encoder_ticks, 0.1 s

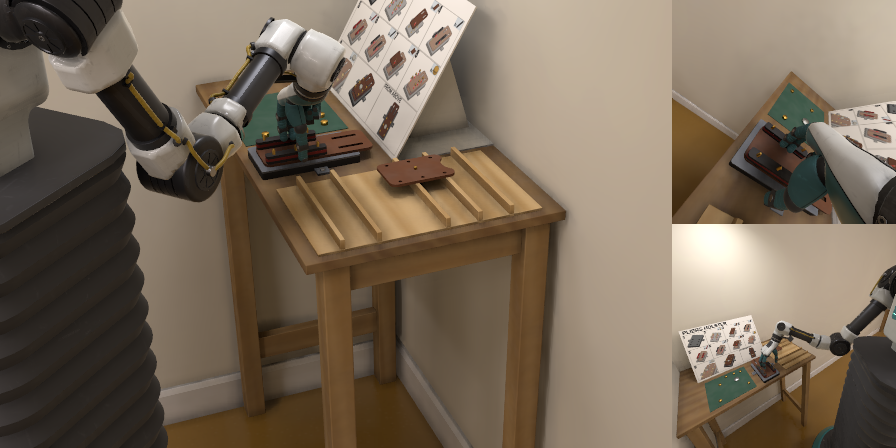R joints 26 -1 85 28 -84 -44, 550 -141 45, 2 3 -100, 66 75 3, 67, tips 15 6 125, 24 89 126, 6 88 126, -10 41 61, -21 39 55. Torso joints 438. Base. Camera -885 -1052 851, 75 44 -50, 48 -87 -4
2346,2042,3019,2363,1091,1543,67,15,6,125,24,89,126,6,88,126,-10,41,61,-21,39,55,438,0,0,2048

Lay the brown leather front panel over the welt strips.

2346,2079,3059,2399,1055,1561,87,15,-5,125,24,98,126,6,98,126,-10,40,66,-21,39,57,438,0,0,2048
